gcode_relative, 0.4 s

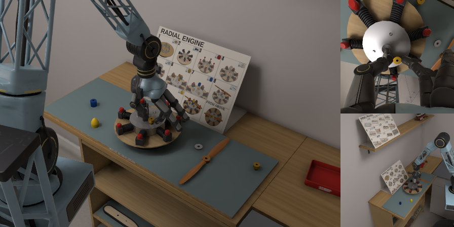R 524 -157 1015, 5 -5 -100, -9 -99 5, 19, tips 0 -23 176, 30 116 165, 0 20 178, -30 115 165. Base. Camera -526 -553 1844, 77 24 -59, 31 -95 1

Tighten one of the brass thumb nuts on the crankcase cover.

G91 G1 X-0.9 Y0.0 Z0.0 A-0.7 B2.0 C31.6 S22.4
M100 (thumb) 0.0 -3.3 0.3
M100 (index) 0.0 -2.1 1.3
M100 (middle) 0.0 2.4 0.5
M100 (ring) 0.0 1.0 -0.5
